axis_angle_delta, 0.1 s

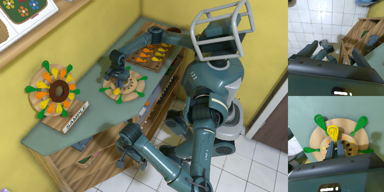R 496 13 856, 0 1 -100, 98 -18 0, 10. L 309 445 935, 0 -1 -100, 91 -40 0, 110. Base. Camera 192 827 1840, 12 -61 -78, -97 -23 3

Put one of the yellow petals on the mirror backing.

right position: 0.0 0.0 -0.5; gripper: 0.0
left position: 0.0 0.0 0.0
base: 0.0 0.0 0.0
